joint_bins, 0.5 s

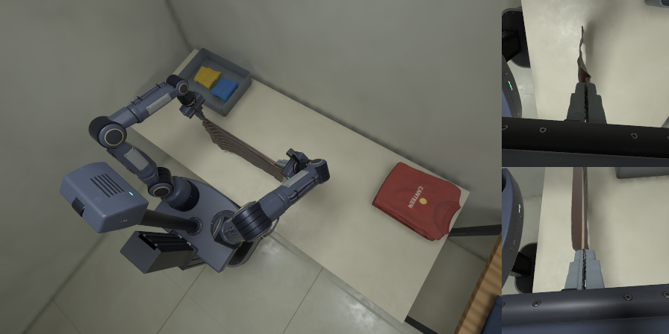R joints -9 16 -32 95 31 83 -119, 422 -221 379, 0 71 -71, 100 0 0, 2. L joints -30 12 -29 95 -6 74 92, 424 224 381, 0 -14 -99, 100 -1 0, 2. Torso joints 589. Base. Camera 151 -401 1341, 19 27 -94, 56 -82 -13

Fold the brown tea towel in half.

130 125 127 134 126 124 123 3 126 125 128 137 126 123 131 0 128 128 128 128
